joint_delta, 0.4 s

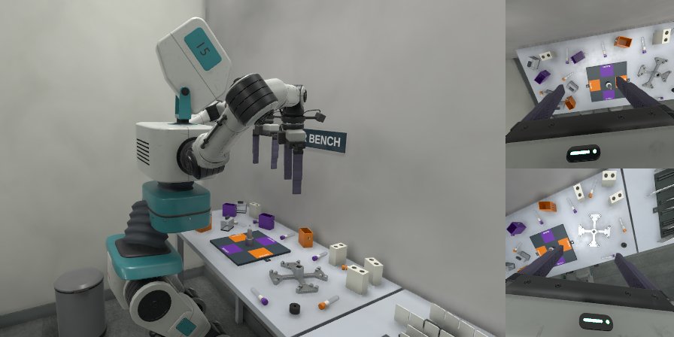R joints 12 120 15 127 -50 86 -115, 302 -318 1016, 9 6 -99, -45 -89 -9, 128. L joints 115 17 -91 86 -66 98 -109, 439 40 1009, 0 0 -100, 0 -100 0, 128. Torso joints 263. Base. Camera -306 -1068 1232, 52 84 -18, 85 -52 3

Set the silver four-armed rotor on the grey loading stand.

R663435304506443508584500 L500500499501499500501500 B500500500
